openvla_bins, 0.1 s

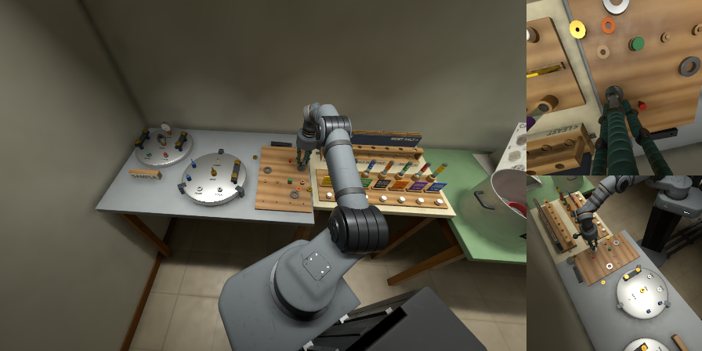R 202 -61 1050, 0 63 78, -90 34 -27, 30. Base. Head -28 51. Camera 833, 0 -63 -78

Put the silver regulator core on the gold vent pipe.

128 128 128 128 128 128 60 128 128 128 128 128
